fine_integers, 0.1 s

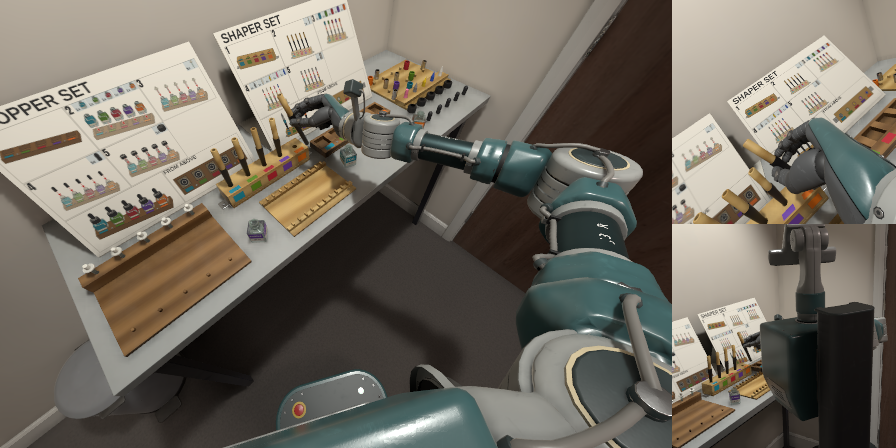R 684 -69 148, 33 89 -33, 94 -32 8, 12, tips 16 32 125, 23 59 126, 7 59 125, -10 41 59, -22 41 53. Base. Camera 122 -22 533, 53 -14 -83, -25 -97 0
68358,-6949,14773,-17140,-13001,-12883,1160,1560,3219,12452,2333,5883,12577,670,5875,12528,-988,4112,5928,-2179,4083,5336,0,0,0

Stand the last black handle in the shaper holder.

70121,-5937,14918,-18222,-10994,-12643,0,1713,3943,12257,2246,5383,12412,570,5692,12383,-992,4124,5919,-2154,4085,5324,8,-9,0
